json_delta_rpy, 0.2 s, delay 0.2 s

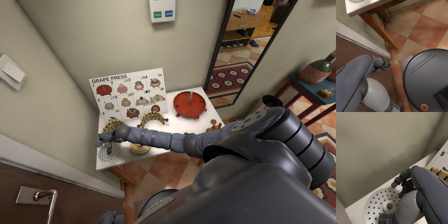R 536 46 56, -6 46 -88, 99 13 0, 39, tips 15 10 125, 15 84 125, 6 44 74, -10 40 66, -21 39 59. L 181 131 58, -48 -8 -87, -87 13 47, 96, tips 15 12 123, 21 -106 124, 4 -106 125, -13 -107 122, -28 -104 102. Base. Head -39 53. Camera 108 -46 743, 47 -38 -80, -63 -78 0

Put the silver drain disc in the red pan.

{"right": {"position": {"x": -0.8, "y": -0.1, "z": -15.2}, "grip": 0.30, "thumb": {"thumb_x": 0.0, "thumb_y": 1.9, "thumb_z": 0.0}, "index": {"index_x": 0.0, "index_y": -2.6, "index_z": 0.0}}}
